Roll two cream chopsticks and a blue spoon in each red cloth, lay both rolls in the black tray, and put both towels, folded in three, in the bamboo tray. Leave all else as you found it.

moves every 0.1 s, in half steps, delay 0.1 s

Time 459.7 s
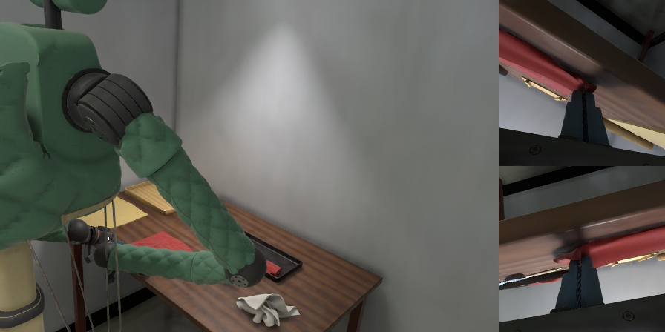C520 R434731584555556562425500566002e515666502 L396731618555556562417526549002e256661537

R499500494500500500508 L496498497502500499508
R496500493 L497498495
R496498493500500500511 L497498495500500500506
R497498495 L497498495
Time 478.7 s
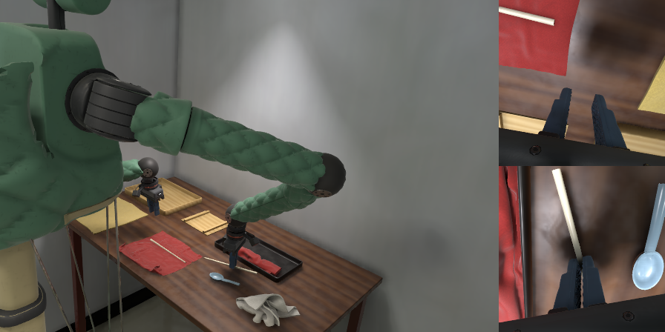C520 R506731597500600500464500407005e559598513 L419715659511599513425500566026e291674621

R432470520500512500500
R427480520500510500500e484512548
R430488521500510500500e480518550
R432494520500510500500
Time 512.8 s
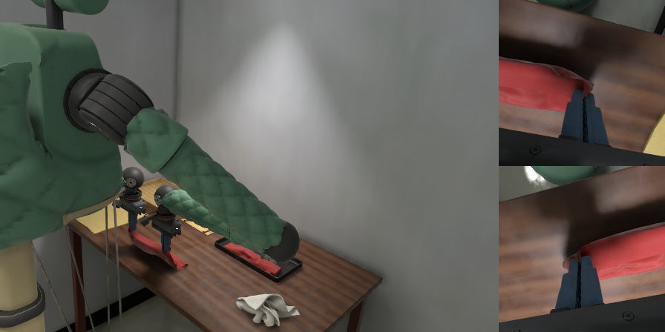C520 R445716591500600500425500566002e535646505 L406716624500600500425500566002e282676604

R525494528 L523494529
R527500527 L523500529
R527504527 L525504528
R527506527 L526506530
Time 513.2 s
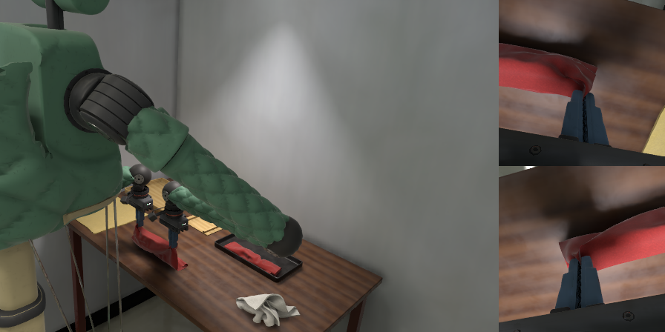C520 R450715597500600500425500566002e537644508 L411715631500600500425500566002e288678608

R524510526 L523508529
R523512524e503492514 L521514525
R523518524 L521518525
R522522522 L520522523
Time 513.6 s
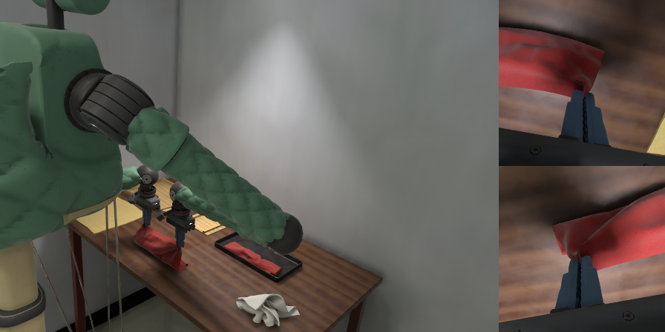C520 R456718603500600500425500566002e537643510 L417718637500600500425500566002e294679611

R520526519 L517524521
R518526518 L517524521
R514524515 L515524517
R512524512 L512522514
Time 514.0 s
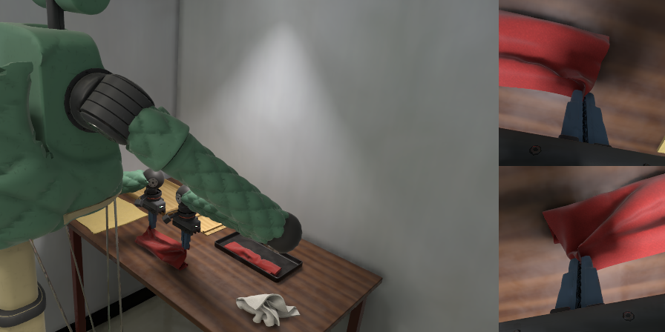C520 R460723608500600500425500566002e536643512 L421723642500600500425500566002e299681613

R511520508 L509518509
R507514505 L505514506
R504506500
L500500500
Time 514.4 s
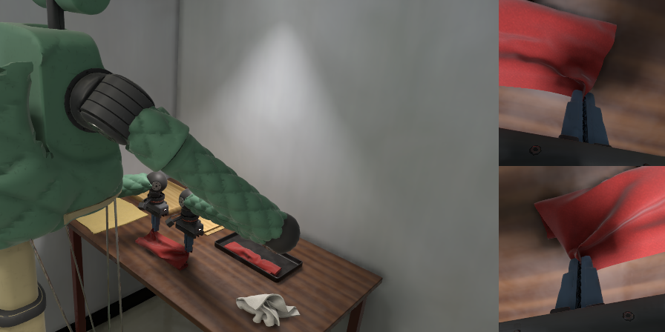C520 R463728611500600500425500566002e535644512 L423728645500600500425500566002e301681613

hold
hold
hold
R502502499 L501502502
R503506501 L504506503
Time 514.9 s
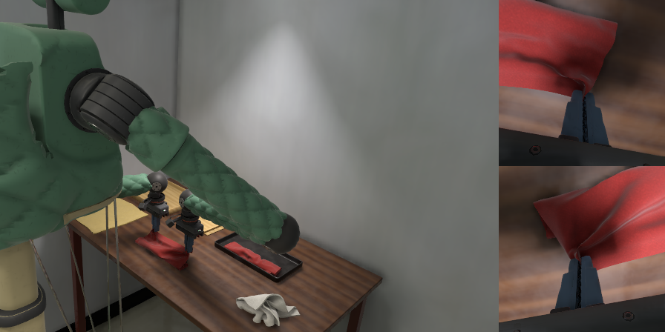C520 R463728611500600500425500566002e535644512 L423728645500600500425500566002e301681613

R504510500 L504508504
R505514502e500500509 L505512506
R505514502 L505514506
R505512502 L505514506
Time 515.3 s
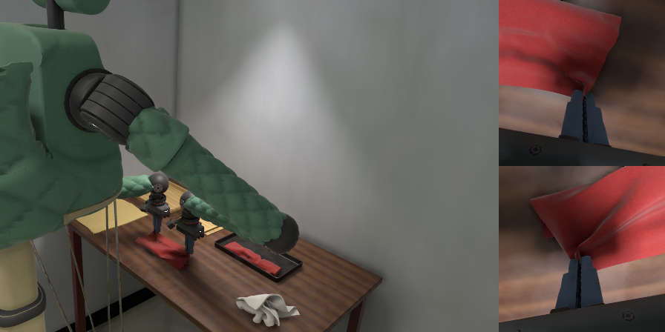C520 R463730612500600500425500566002e535645513 L425730646500600500425500566002e303682614

R503512501 L505512506
R503512501 L503510505
R504510500 L502508504
R502506499 L502506504
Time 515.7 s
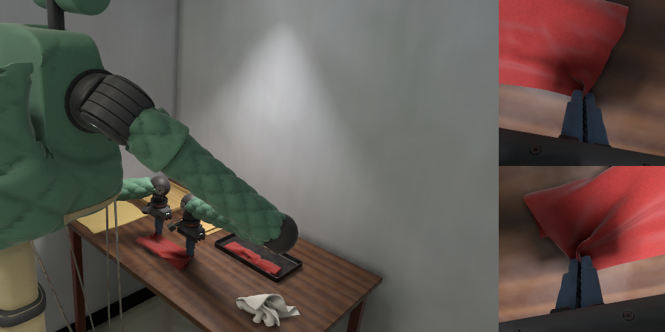C520 R464733613500600500425500566002e534645514 L426733648500600500425500566002e304682614

R502502499 L501502502
hold
R501498497
hold
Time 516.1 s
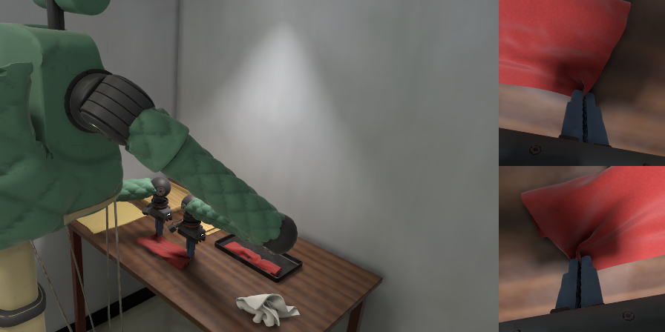C520 R464734613500600500425500566002e534646514 L426734648500600500425500566002e305682614

hold
R501498497500500500510 L499496498500500500510
R501496497500500500511 L499496498500500500511
L500496500
R499494498500500500507 L499494498500500500513
R499494498 L499494498
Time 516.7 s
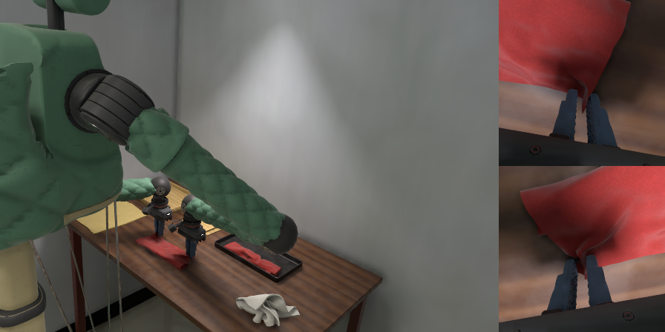C520 R465734613500600500425500566013e534646513 L426734648500600500425500566013e305682614

L499494498
R499496498
hold
hold
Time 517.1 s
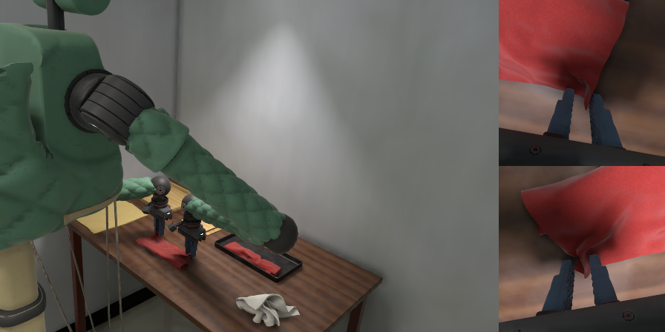C520 R465733613500600500425500566020e534645514 L426733648500600500425500566020e305682614

hold
R500478496500496500503 L500476496504504498503
R500458496500490500506 L499456494505510497507
R499456494503484501500 L498458492505516497500
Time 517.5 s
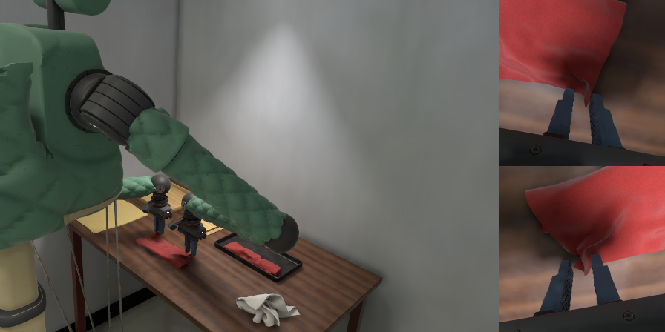C520 R465730613500600500423500564027e535645513 L426730648501600501426500568025e304682615

R498470492505478502500e519474502 L498474492504522498504
R500476491505474502500 L499482489504526498500
R499480489505472502505 L500486487504528500504
R496486487506472504500 L499488485503528501500
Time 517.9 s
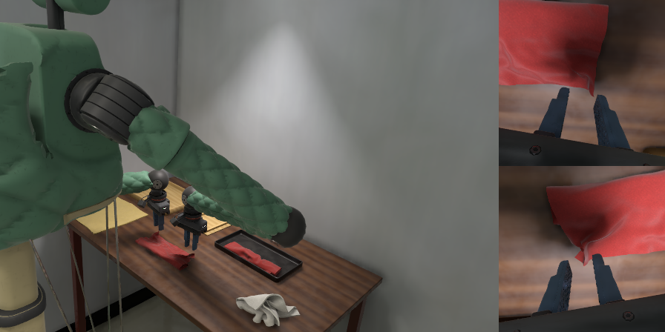C520 R464724611499600503414497550032e539639513 L426725646503600504439498579036e301679619

R496486487506472504500 L498488483502528499504
R496486487506472504500 L498490483504528498500
R496488487506472504505 L499492480504528500505
R495490485506472504500 L499492480503528501500
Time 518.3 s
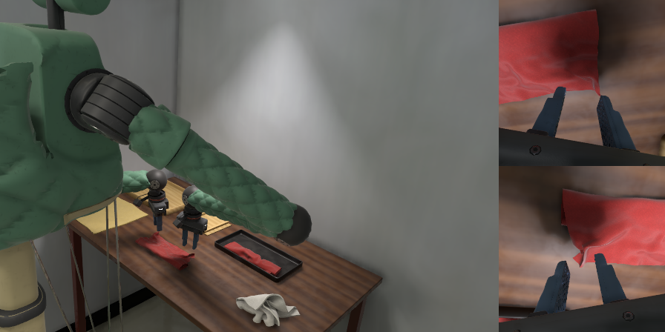C520 R464722609495600507405493530037e542636510 L426723643504600506458496590045e299676624

R494492483506472504503 L501494479502528499504
R493494486506472504500 L501494479502528499500
R493494486506472504503e512480501 L499496480504528500504
R493496486506472504500 L500496482504528500500
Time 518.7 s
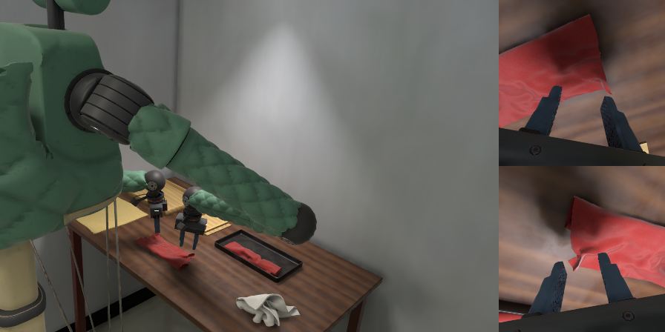C520 R462720606491599510401490508043e544633507 L426722639506600507478494597053e297673628

R492496488506472504500 L501496479503528501504
R492498488507472501500 L501496479501528502500
R490498489509472500504 L499498480499528503505
R488496490510472502500 L499498480499528503500
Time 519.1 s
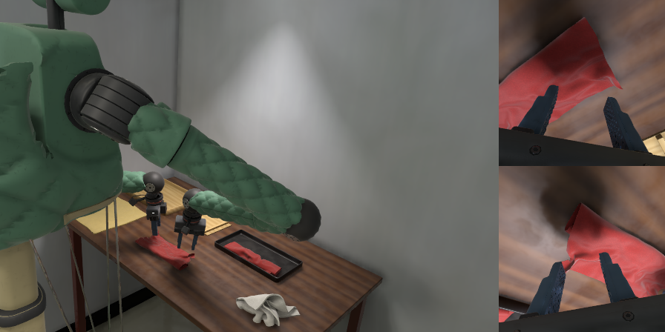C520 R461720604487598513402489486047e547629506 L426722635506600508500492600062e297671632

R488496490510472502500 L501498479499528503505
R488498490510474502500 L501498479499528503500
R488498493512474501505 L500498478497528504504
R488498493511474499500 L501498479497528504500
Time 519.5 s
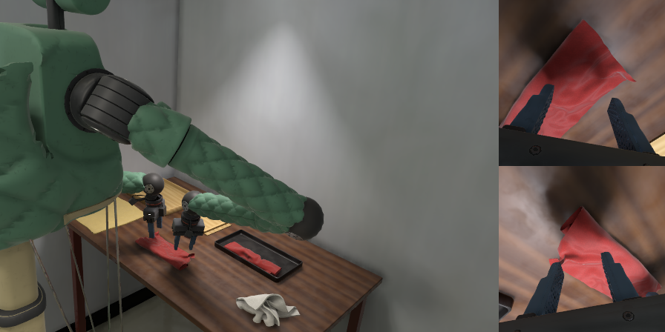C520 R458720602482597517407489465052e548628505 L426722631505600506522493597071e297668636

R485498492509472500500 L503498479499528503505
R484498495510472502500e507486510 L502498477499528503500
R484498495510474502504e506484513 L503498474499528503504
R481498494510474502500 L505498473499528503500
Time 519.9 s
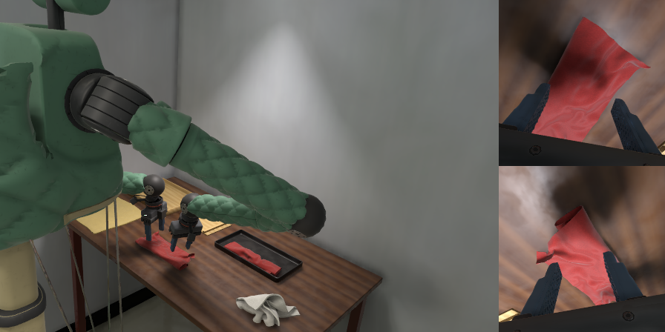C520 R455720601478595521416493445056e549626505 L427722626504600504542495590080e299667640

R480498496512474501500 L506500471500528504503
R479506497511474499500 L510506471498526505500
R476514501511478499500 L513510471496522504500
R479518503509484500500 L510512475495516503500
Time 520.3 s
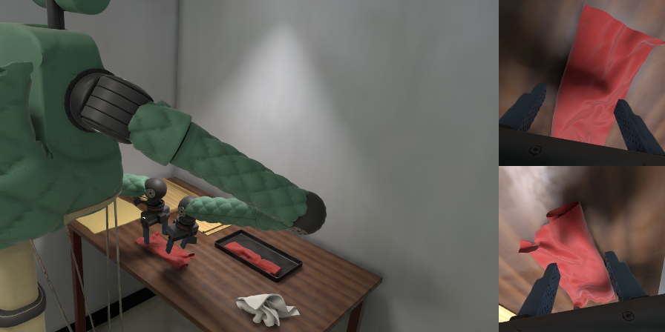C520 R451721601474594524429498430055e550624507 L429724620501600502560498580082e303667642

R483516502504488500503 L508508480496512502500
R489508501 L503504487
L499500494500502500500
hold
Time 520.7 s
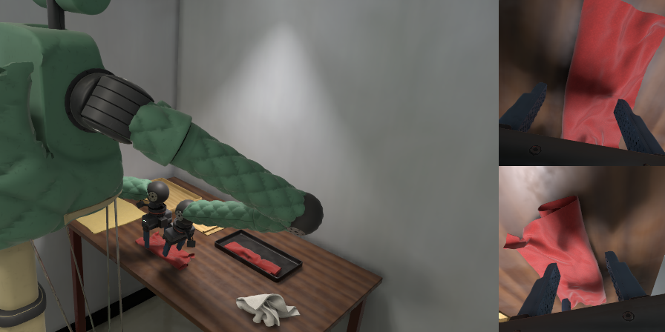C520 R448725602472593524434500425059e548626509 L430726617500600500566500575082e307668642

hold
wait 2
R498502501 L500502500
R496506502 L500508500
R496510500 L499512498
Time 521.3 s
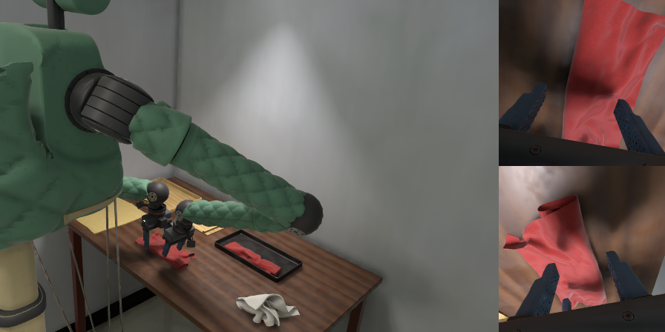C520 R448725602472593524434500425058e548626509 L430726617500600500566500575082e307668642

R494512501 L499516498
R494512501 L499516498
R494514501 L501516497
R495514503 L501516497
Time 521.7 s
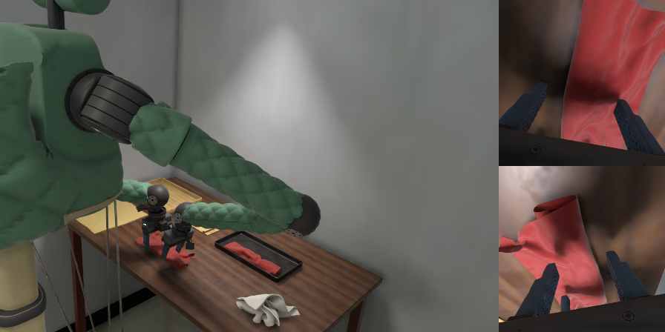C520 R447728603472593524434500425058e547628510 L430730617500600500566500575082e307668641

R495514503 L499518498
R494510501 L499516498
R494510501 L499514498
R496508502 L499510498
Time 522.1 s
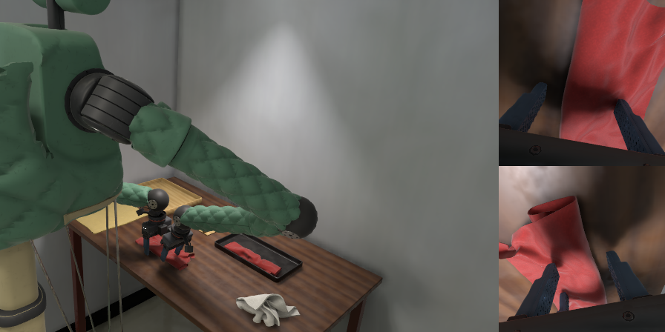C520 R445731603472593524434500425058e545631511 L430734617500600500566500575082e307669640

R497506499 L499506498
L499502498
hold
hold
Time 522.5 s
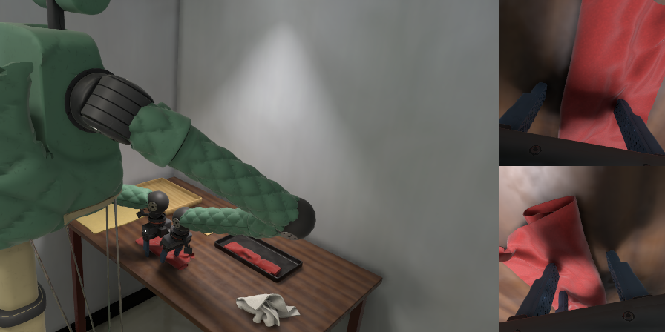C520 R445733604472593524434500425058e544632512 L430736617500600500566500575082e307669640

hold
hold
hold
hold
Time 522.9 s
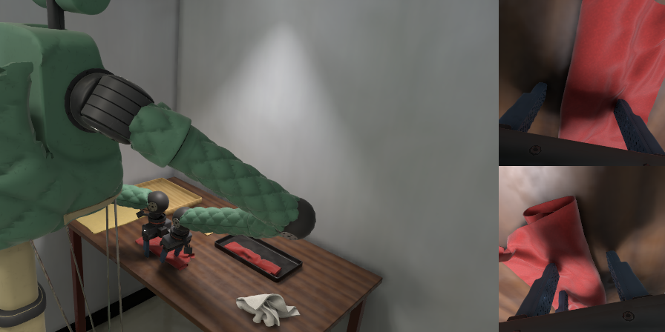C520 R445733604472593524434500425058e544632512 L430736617500600500566500575082e307669640

hold
hold
hold
hold
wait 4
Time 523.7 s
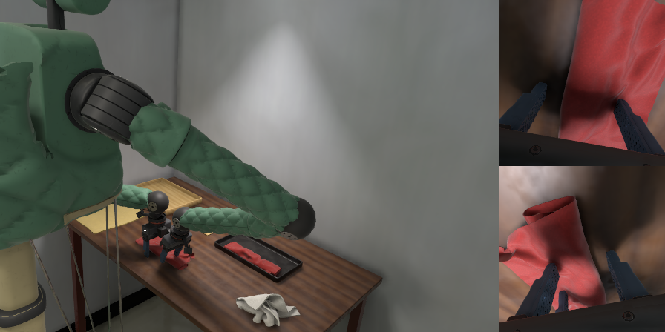C520 R445733604472593524434500425058e544632512 L430736617500600500566500575082e307669640

hold
hold
hold
hold
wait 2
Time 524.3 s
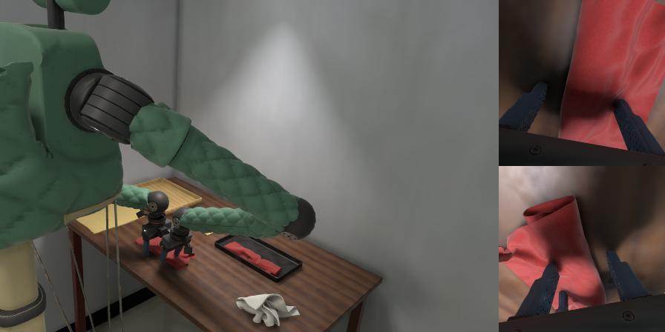C520 R445733604472593524434500425058e544632512 L430736617500600500566500575082e307669640

hold
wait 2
R499498498502500499497 L499498498500500500497
hold
L499498498500500500497
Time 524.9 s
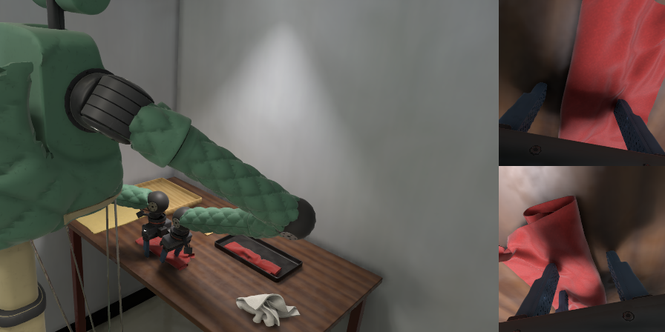C520 R445733604472593525434500425058e544632512 L430736617500600500566500575080e307669640

R499498498500500500497
L499498498500500500497
R499498498500500500497
L499498498502500499497
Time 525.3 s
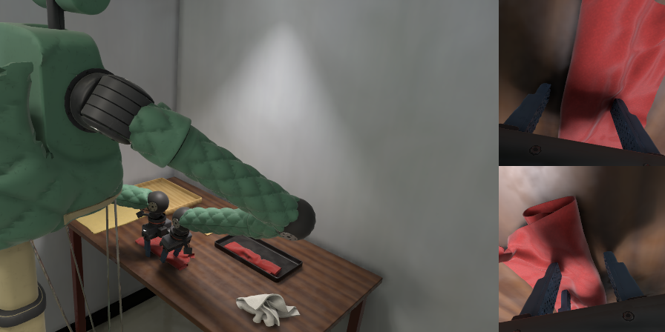C520 R445733604472593525434500425052e544632511 L430736617500600500566500575074e307669640

R499496498500500500497
L501498497500500500497
R499498498500500500497
L499496498500500500497
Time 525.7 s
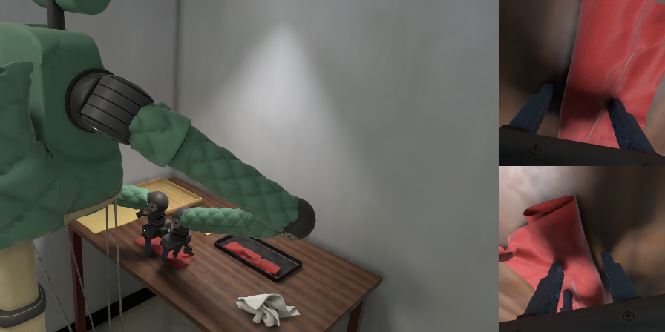C520 R445733604472593525434500425046e544632512 L430736616500600500566500575068e307669639

R499498498500500500497
L499498498500500500497
R499498498500500500497
L499498498500500500497
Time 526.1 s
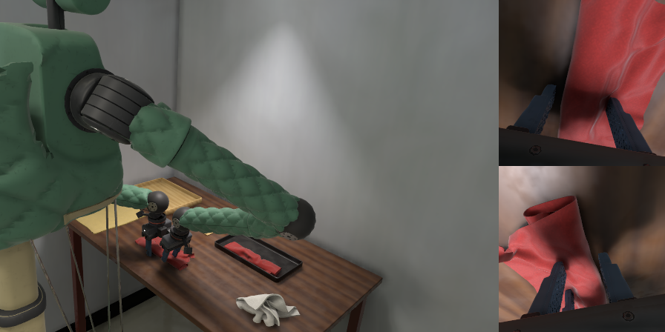C520 R445733604472593525434500425040e544632512 L430736616500600500566500575062e307669639

R499498498500500500497
L499498498500500500497
R499498498500500500497
L499498498500500500497
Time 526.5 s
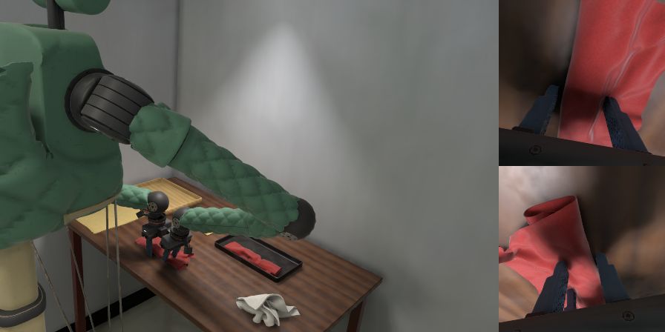C520 R445733604472593525434500425034e544632512 L430736616500600500566500575056e307669639

R499496498500500500497
L499498498500500500497
R501498497500500500497
L499498498500500500497
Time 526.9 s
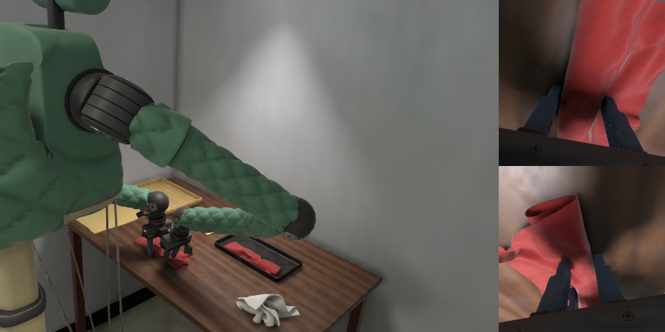C520 R445733604472593525434500425029e544632512 L430736616500600500566500575050e307669639

R499498498502500499497
L499496498500500500497
R499498498500500500497
L499498498502500499497
